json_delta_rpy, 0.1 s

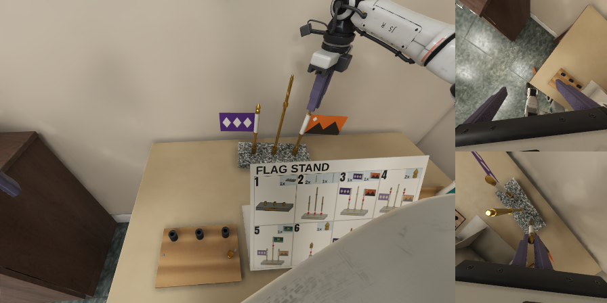R 487 -526 258, 0 0 -100, 26 -96 0, 15. L 399 222 371, 1 -1 -100, 35 -94 1, 128. Base. Head -28 46. Camera 141 -38 604, 61 -33 -72, -47 -88 0

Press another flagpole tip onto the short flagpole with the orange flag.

{"right": {"position": {"x": 1.2, "y": 0.4, "z": -2.3}, "grip": 0.00}}
